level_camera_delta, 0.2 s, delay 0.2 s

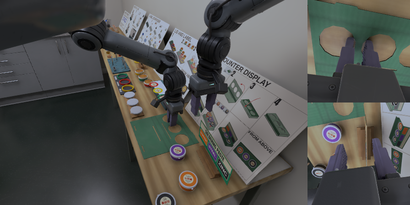R 155 376 480, -1 100 0, 94 0 33, 45. L 73 546 605, 0 100 0, 34 0 -94, 18. Base. Camera 558, -1 59 81, 100 1 0

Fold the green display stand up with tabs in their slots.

R500500500 L496496502501500498496 B500500500
